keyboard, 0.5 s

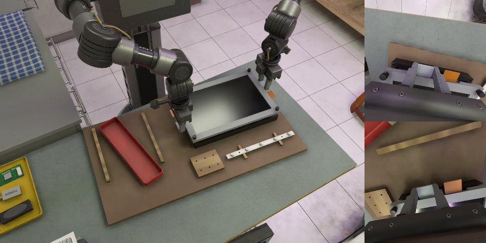R -19 973 697, 0 100 0, -37 0 93, 35. L 319 973 898, 0 100 0, 38 0 -93, 35. Base. Camera 1053, -1 81 59, 100 1 0

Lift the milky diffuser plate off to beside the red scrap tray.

R> a75 s31 x34 L> a75 s31 x35
